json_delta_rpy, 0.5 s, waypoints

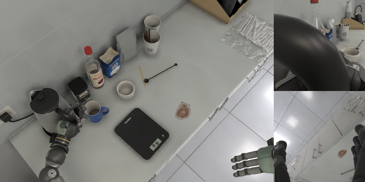R 483 -54 329, 0 0 -100, 0 100 0, 126, tips 0 -75 145, 23 74 147, 0 74 147, -23 74 147. L 774 599 164, 96 -28 7, -27 -95 -16, 0, tips 0 14 139, 23 37 46, 0 6 145, -23 40 37. Camera 322 335 1160, 47 1 -89, 1 -100 0

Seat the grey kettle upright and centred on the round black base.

{"right": {"position": {"x": -1.0, "y": -0.7, "z": 0.3}, "rotation": {"roll": 0.1, "pitch": 0.0, "yaw": 0.0}}, "left": {"position": {"x": 0.0, "y": -3.7, "z": -1.6}, "rotation": {"roll": 3.0, "pitch": 0.6, "yaw": 0.0}, "thumb": {"thumb_x": 0.0, "thumb_y": -19.4, "thumb_z": -6.6}, "index": {"index_x": 0.0, "index_y": -46.0, "index_z": -26.7}, "middle": {"middle_x": 0.0, "middle_y": -7.2, "middle_z": -122.4}, "ring": {"ring_x": 0.0, "ring_y": -50.3, "ring_z": -19.9}}}
